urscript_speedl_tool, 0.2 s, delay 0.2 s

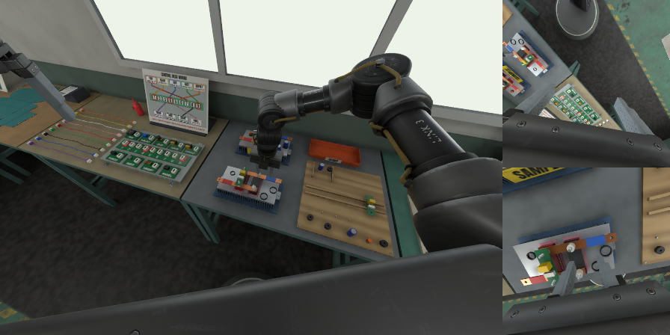R 54 562 410, 0 100 1, 95 1 -30, 39. L -366 171 227, 0 100 0, -94 0 -35, 110. Base. Camera 1533, 0 79 61, 100 0 0

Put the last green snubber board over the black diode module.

speedl(in_tool([0.031, 0.237, 0.041, 0.00, 0.00, 0.00]), a=5) # right
rq_move(158) # right
speedl(in_tool([0.000, 0.000, 0.000, 0.00, 0.00, 0.00]), a=5) # left
rq_move(0) # left
set_base([0.000, 0.000, 0.00])
